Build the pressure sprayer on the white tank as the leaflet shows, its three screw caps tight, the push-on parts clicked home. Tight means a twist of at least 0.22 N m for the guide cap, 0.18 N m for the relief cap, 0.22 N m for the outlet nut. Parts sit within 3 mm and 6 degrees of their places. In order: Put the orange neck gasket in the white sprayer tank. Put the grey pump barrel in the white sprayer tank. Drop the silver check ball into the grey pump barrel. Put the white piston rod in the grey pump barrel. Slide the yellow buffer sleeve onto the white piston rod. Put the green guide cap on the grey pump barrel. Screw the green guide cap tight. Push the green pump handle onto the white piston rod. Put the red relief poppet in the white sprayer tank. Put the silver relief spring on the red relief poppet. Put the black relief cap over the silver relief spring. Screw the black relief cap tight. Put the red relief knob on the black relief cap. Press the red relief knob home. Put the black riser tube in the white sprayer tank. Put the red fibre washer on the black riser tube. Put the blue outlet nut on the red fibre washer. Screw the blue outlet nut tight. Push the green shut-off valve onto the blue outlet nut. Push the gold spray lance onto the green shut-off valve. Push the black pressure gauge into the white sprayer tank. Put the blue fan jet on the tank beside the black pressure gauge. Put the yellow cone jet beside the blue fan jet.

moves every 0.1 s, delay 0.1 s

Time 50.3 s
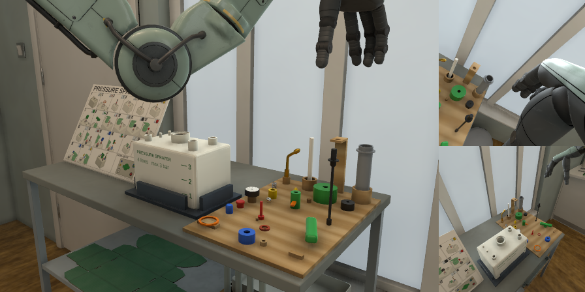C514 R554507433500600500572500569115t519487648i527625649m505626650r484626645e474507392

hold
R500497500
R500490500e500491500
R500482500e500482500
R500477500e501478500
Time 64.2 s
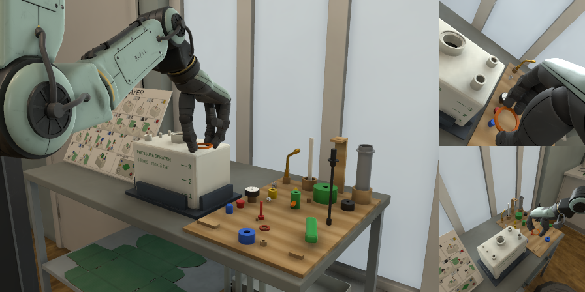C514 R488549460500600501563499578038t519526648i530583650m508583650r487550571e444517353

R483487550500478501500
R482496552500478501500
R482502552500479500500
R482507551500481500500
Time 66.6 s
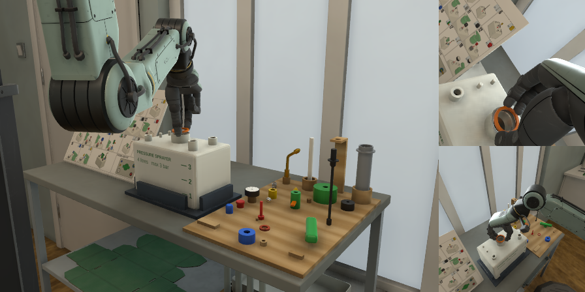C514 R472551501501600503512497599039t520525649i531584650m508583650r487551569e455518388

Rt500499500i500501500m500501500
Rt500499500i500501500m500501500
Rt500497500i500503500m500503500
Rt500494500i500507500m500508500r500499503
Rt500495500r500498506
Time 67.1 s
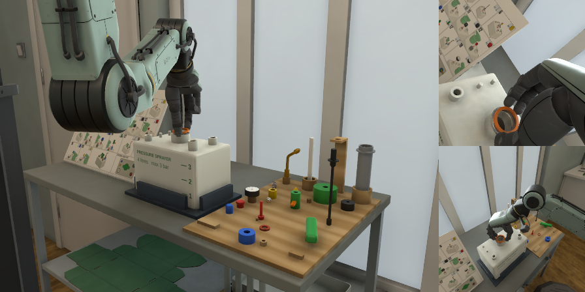C514 R472551501501600503512497599043t520524649i531586650m508585650r487551569e455518388

Rt500498500r500499506
Rr500499506
Rr500499504
R500499500r500499503
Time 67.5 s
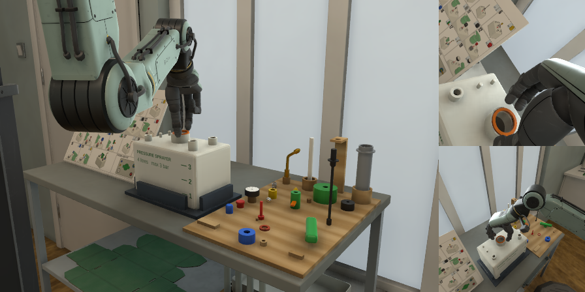C514 R472551501501600503512497599054t520519649i531592650m508592650r487549576e455518388

R500494500
R501489500r500500501
R504489499
R507491499
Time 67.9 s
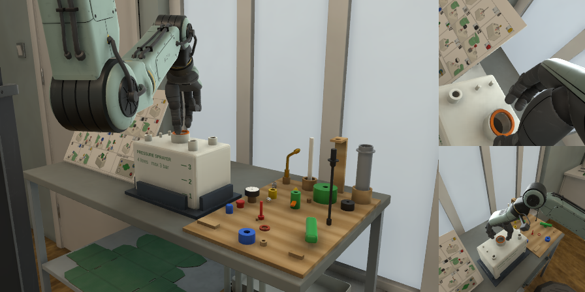C514 R473548501501600503512497599054t520520649i531592650m508592650r487548579e455518389

R505495499
hold
R500500500
hold
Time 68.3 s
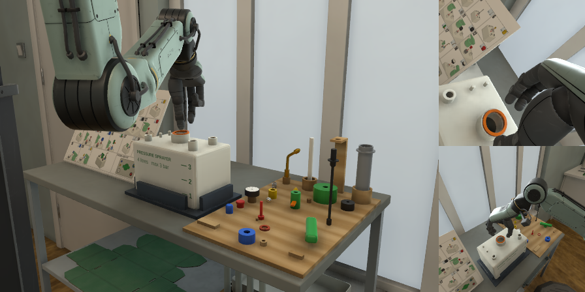C514 R474547501501600503512497599054t520520649i531592650m508592650r487549580e456518389

R500500500500501500500
R500500500500505500500
R499501500500510500500
R498501501500513500500
R498501501500515501500
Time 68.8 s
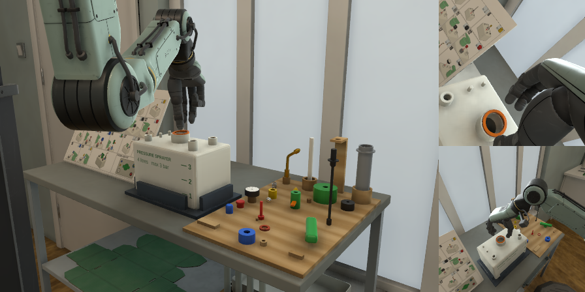C514 R474547501501600503519497598054t520520649i531592650m508592650r487549580e455518389

R498501500499516501500
R498502500499516500500
R498501501499515500500
R498501501499515501500
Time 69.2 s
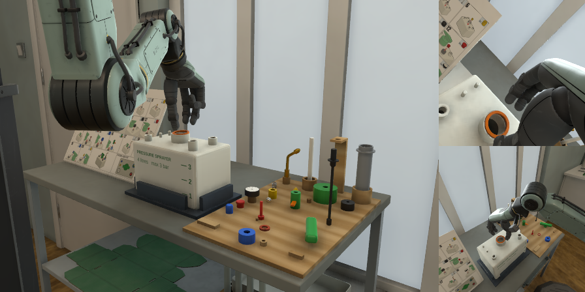C514 R473547501501600502542498591054t520520649i531592650m508592650r487549580e454518390

R499501501499516501500
R499502501499516500500
R498507501500512500500
R499511500500507500500
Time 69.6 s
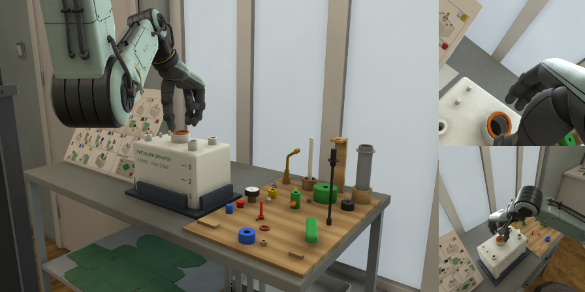C514 R473548502500600500563500578054t520520649i531592650m508592650r487549580e453517393

R500508499500503500500
R500502500500501500500
hold
hold
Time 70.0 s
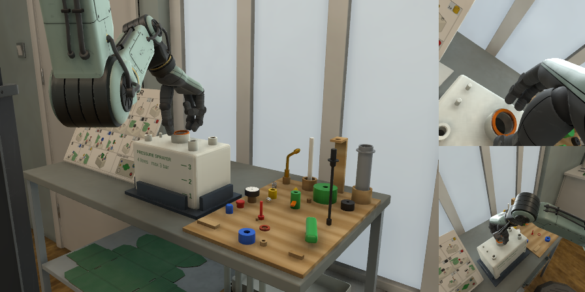C514 R473551502500600501568500573054t520520649i531592650m508592650r487549580e452517393

R498500498
R497500496
R497500496
R498500497
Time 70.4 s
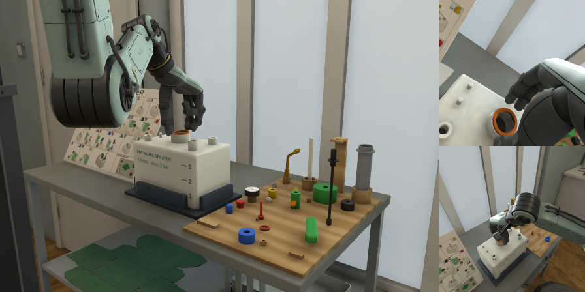C514 R472551501500600501568500573054t520520649i531592650m508592650r487549580e452517393

R498500497
R498501498
R498501498
R498500498
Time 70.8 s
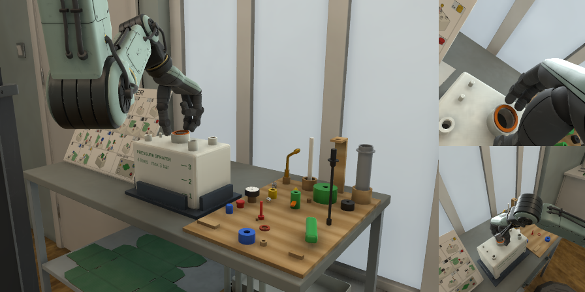C514 R471551500500600501568500573054t520520649i531592650m508592650r487549580e452518391

hold
hold
hold
R501495501
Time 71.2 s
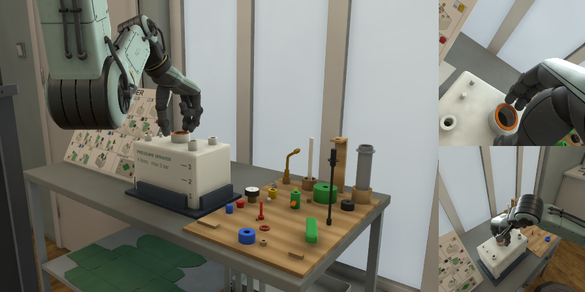C514 R470551499500600501568500573054t520520649i531592650m508592650r487549580e452518391

R502491501
R502489502
R501491502
R501495501
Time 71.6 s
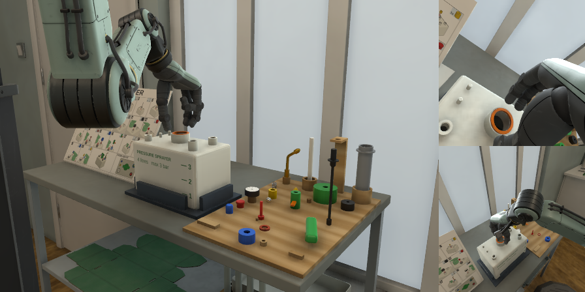C514 R471547500500600501568499573054t520520649i531592650m508592650r487549580e452517392

R500498500
hold
hold
R511499497t500502500i500497500m500498500
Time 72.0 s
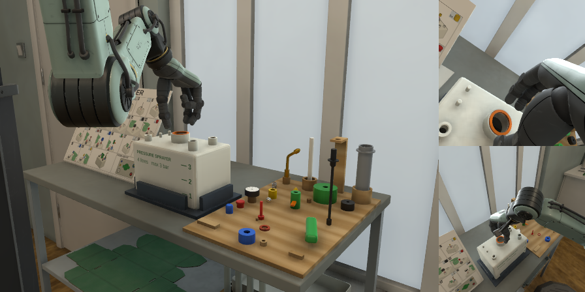C514 R471547500500600500568500573054t520520649i531592650m508592650r487549580e452517393

R523497495t500505500i500495500m500495500
R536495493t500501500i500499500m500499500
R546493491t500505500i500498500m500498500r500500499
R552493490t500501500m500499500r500500501
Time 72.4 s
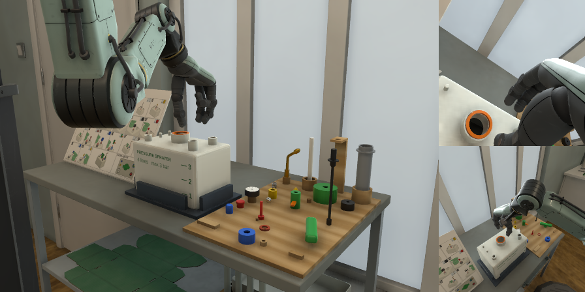C514 R486545497500600500568500573048t520523649i531589650m508589650r487549579e455517392

R554494490m500499500r500500501
R554495490t500505499i500496499m500497499r500500499
R554496490t499501500i500499500m500499500r500500499
R554496489500500499500
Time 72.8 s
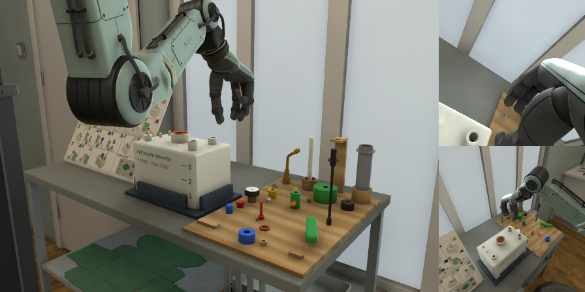C514 R507543493499600500568500573041t520526648i531586650m508587649r487549579e459517393

R555498489r500500501
R555499490500499499500
R554500490
R554502490
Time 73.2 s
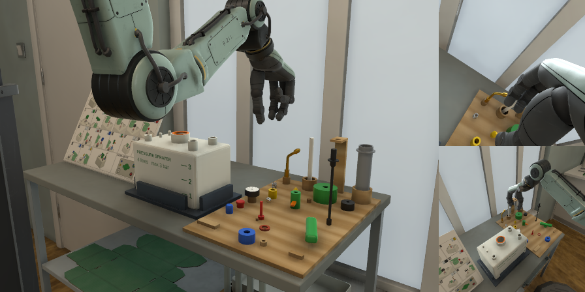C514 R531542489500600500567500574043t519525649i531587650m508587650r487549580e467515397

R554504489
R553507489
R553509489
R553512490500500499500
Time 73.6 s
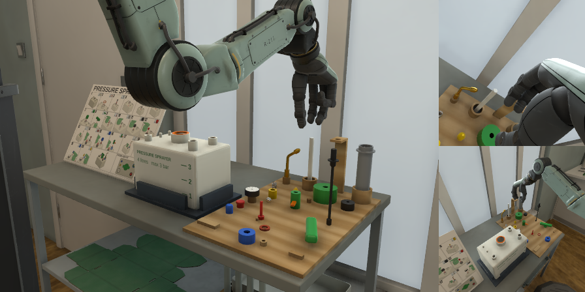C514 R558545483499600500567500574043t519525649i531587650m508587650r487549580e481511401

R552514491
R550515491500500499500
R546515491
R536513493
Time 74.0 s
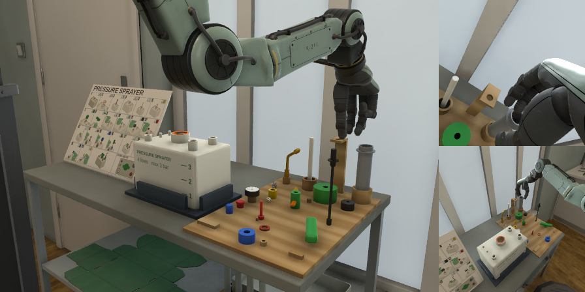C514 R578551480499600500567500575043t519525649i531587650m508587650r487549580e491506403

R525509495500500499500
R512504498
R503501500
hold
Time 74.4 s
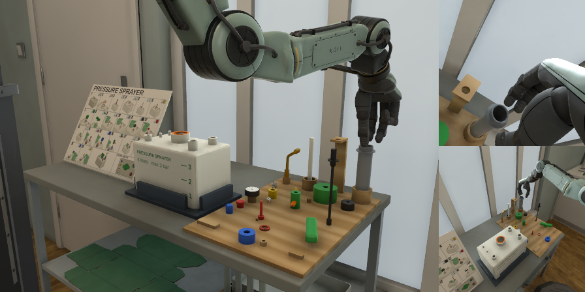C514 R588554478500600500566500575043t519525649i531587650m508587650r487549580e499502405

hold
hold
R501504507
R501508514
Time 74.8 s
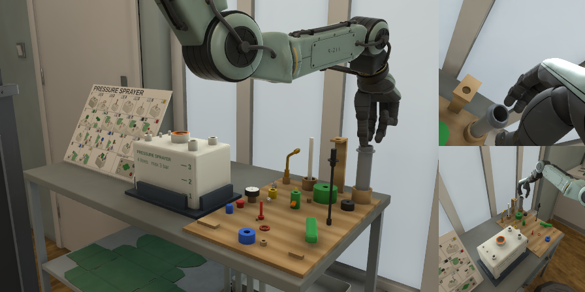C514 R587554478500600500567500575043t519525649i531587650m508587650r487549580e499502405

R501510511
R500510503
R500506500
R500502499
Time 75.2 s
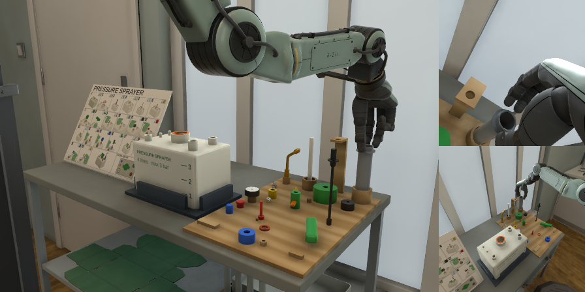C514 R588559482500600500567500575043t519525649i531587650m508587650r487549580e500500407

hold
hold
Rt500502500i500497500m500499500
Rt500506500i500494500m500495500
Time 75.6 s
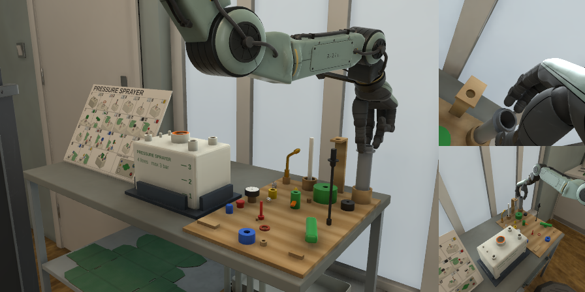C514 R588559482500600500567500575043t519525649i531587650m508587650r487549580e500500407

Ri500494500
Rt500505500i500494500m500495500
Rt500504500i500494500m500495500
Rt500501500i500494500m500495500
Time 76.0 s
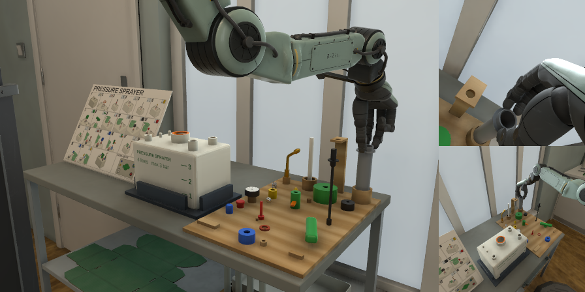C514 R588559482500600500567500575031t519531649i531580650m508582650r487549580e500500407

Ri500498500m500499500
Rt501509498i499496499m500498499r500500498
Rt502518496i499493498m500495498r500500496
Rt502521494i499490497m499492497
Rr500500496
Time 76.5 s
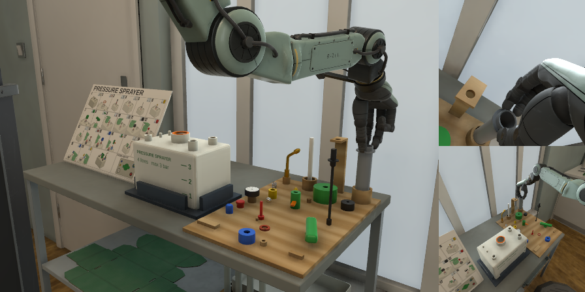C514 R588559482500600500567500575029t519532649i531578651m508580650r487549578e500500407

Rt502520494i498489496m499489496r500500497
Rt502520495m500489496r500500497
Rt502517496i498491497m500490497r500501497
Rt502514497i499492498m500492497r500501497
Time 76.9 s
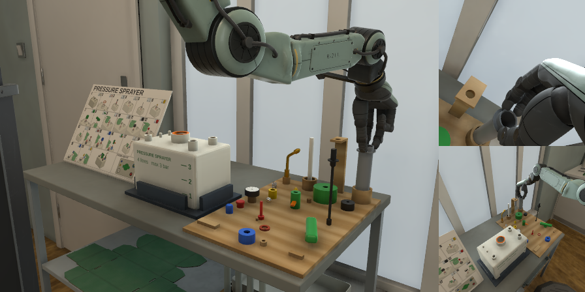C514 R588559482501600500567500575027t519533648i531577650m508581650r487549573e500500407

R500499500r500501497
R500493500r500501497
R500485500i498492498r500501497
R500481500
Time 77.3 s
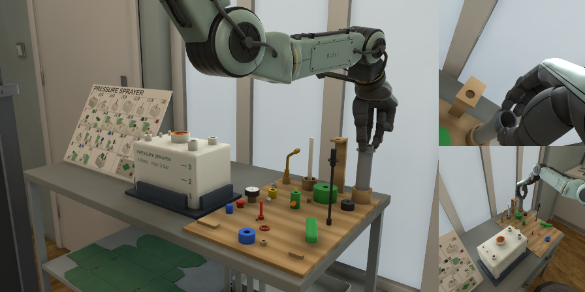C514 R588558482500600500567500575028t519532649i532577650m508580650r487550570e500500407

R499480500i498491498m500496499r500501499
R498478499t503515496
R495477498500499501500t503517496i498489497m500495499
R484474494500498501500t502519495m500493498
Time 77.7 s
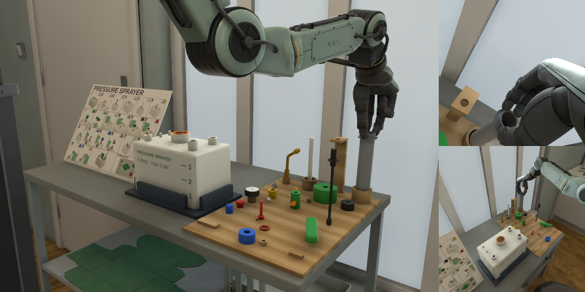C514 R587549481501600500567500575026t519533648i531577650m507578649r487551568e500500407

R472471489500498500500t502519495i498489496m500492497
R464468486500497500500
R460466486500497501500
R460466486499497501500
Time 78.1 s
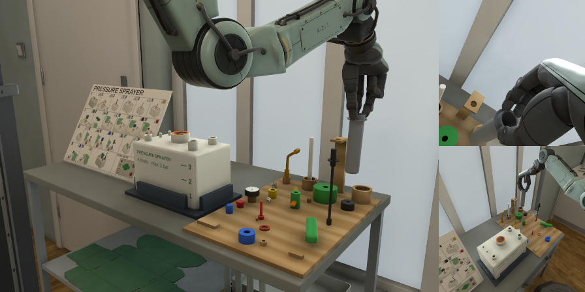C514 R577536477501600501564499577025t519534648i531577650m507578649r487551568e494505403

R460466485499496501500
R459467487499496501500
R456469489499495501500
R453472493500493501500
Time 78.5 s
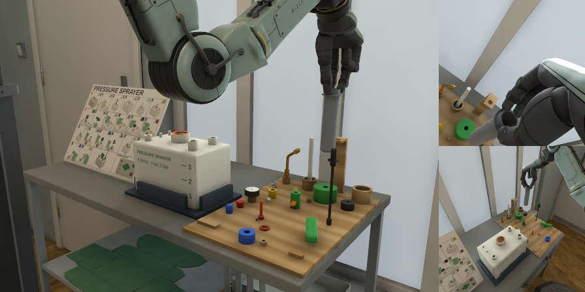C514 R557519471501600501559499580025t519534648i531577650m507578649r487551568e484510399

R451476498500492502500
R448483504499490502500
R447488510499488501500
R447493515499487501500
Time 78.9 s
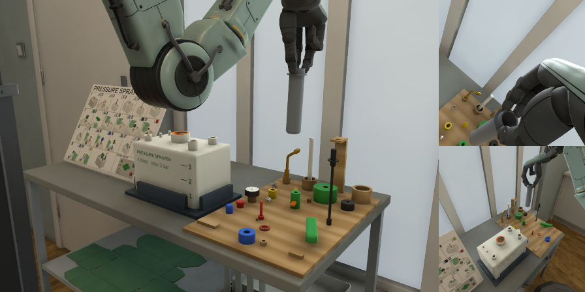C514 R537510470501600501550499586025t519534648i531577650m507578649r487551568e480512399

R447497518500486501500
R447499519500486501500
R448500519500486501500
R448501520500486501500
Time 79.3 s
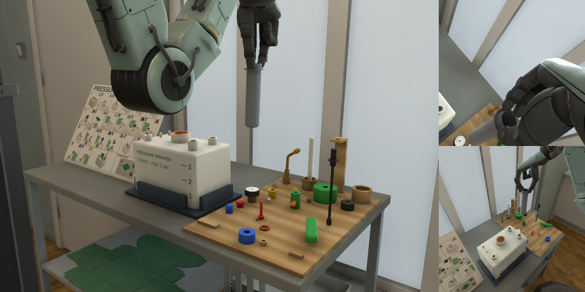C514 R514508477501600500532499595025t519534648i531577650m507578649r487551568e472513400

R449501521500486501500
R449502523501486501500
R450503525501487501500
R454506527500488501500
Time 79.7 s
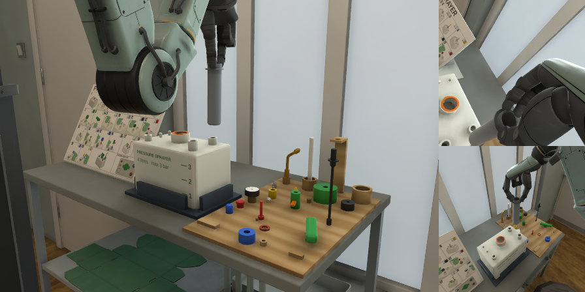C514 R492509486501600501512499599025t519534648i531577650m507578649r487551568e466514402

R460509529500489501500
R470510527501492501500
R481508521501495501500
R491505512
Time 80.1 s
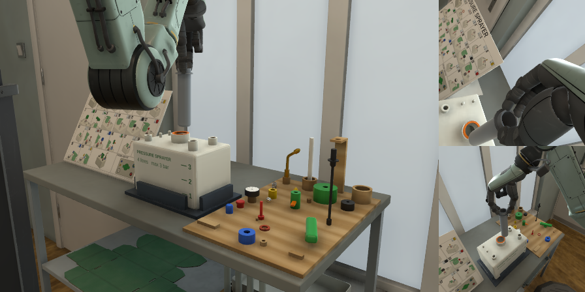C514 R473513499500600500495500600025t519534648i531577650m507578649r487551568e462513408

hold
R500500500501500500500t502516496i499490498m500494498
Rt501513497i499492498m500496499
hold
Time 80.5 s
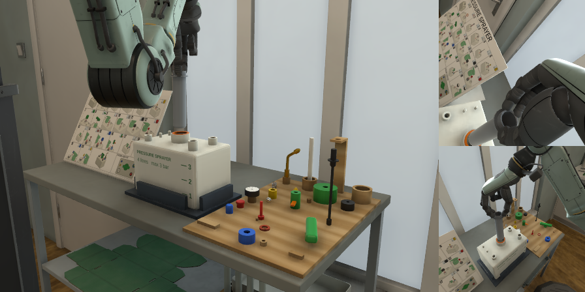C514 R472514501500600501494499600025t519534648i531577650m507578649r487551568e461513408

R500505500
R500509500500500499500m500495498
R499509500
R499508500
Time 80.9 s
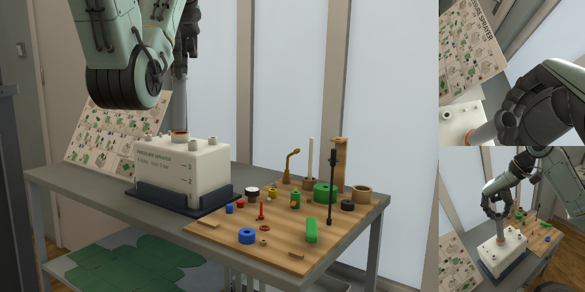C514 R472516501501600501494499600025t519533649i531577650m507579650r487551568e461513407

R500507500
R500506500
hold
hold
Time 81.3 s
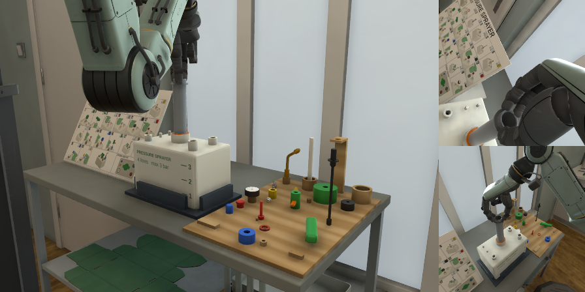C514 R472519501501600501494499600025t519533649i531577650m507579649r487551568e460514405

hold
R500510500
R500520500
R500526499
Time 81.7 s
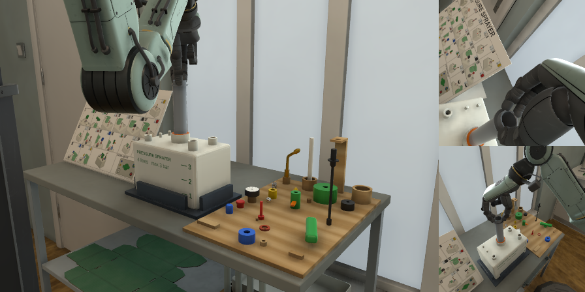C514 R472521501501600501494499600025t519533649i531577650m507579649r487551568e460514404

R500527499
R500529500
R500529500t503516496i498491497m500494498
R500529499t503517495i498490497m500493498
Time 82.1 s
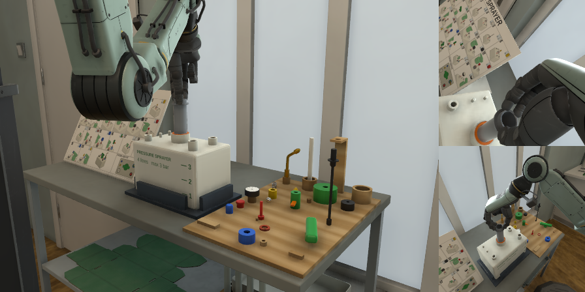C514 R472533501501600501494499600025t519533649i531577650m507579649r487551568e458516398

R500528500t503519495i498489497
R500525500t502517495i498490497
R499522499t502519495i498489497
R500516500t502516496i498490497m500494498
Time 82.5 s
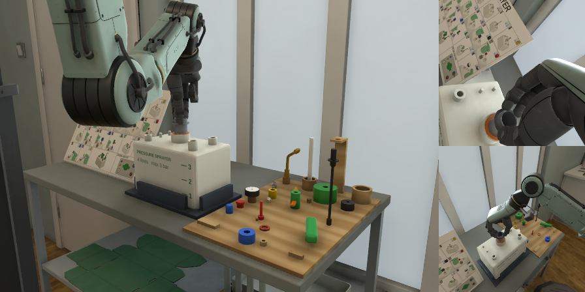C514 R472545501501600501494499600025t519534648i531577650m507579650r487551568e457517393

R500510500t502513497i498491497m501495498
R500505500
hold
Rt502515496
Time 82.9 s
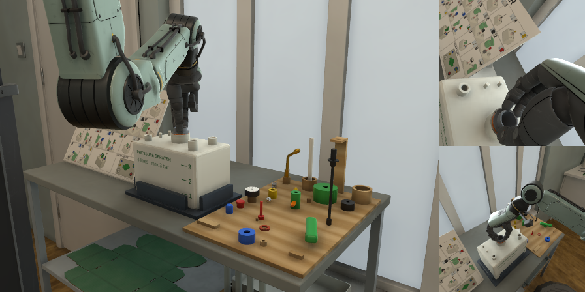C514 R472550501501600501494499600025t520533649i531577650m508578649r487551568e456517391

Rt501514497
Rt501510498i499494499m500497499
Rt500504500i500498500m500499500
Rt500500499i500501500m500501500
Rt500499500
Rm500501500
Rt500499500i500501500m500501500
Rt500498500i500503500m500503500
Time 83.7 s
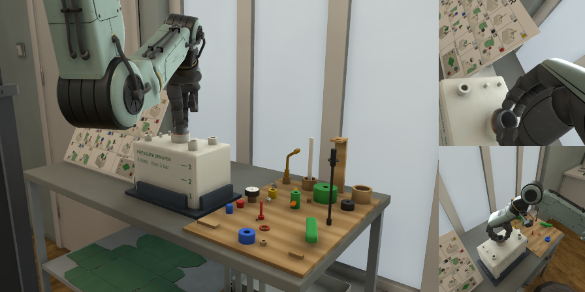C514 R472550501501600501494499600030t520531649i531578650m508580650r487551568e456517391

Rt500494500i499509500m500508500r500499503
Rr500498507
Rt500497500i500504500m500504500r500497508
Rm500500501r500498507
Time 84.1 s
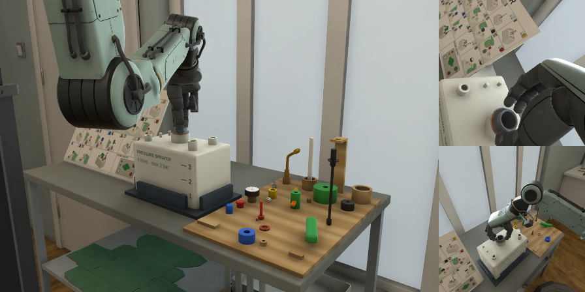C514 R472550501501600501494499600042t520525649i531587650m508587650r487550573e456518391

Rt500501500r500499505
R500498499m500499500
R500492499r500500502
R500485500
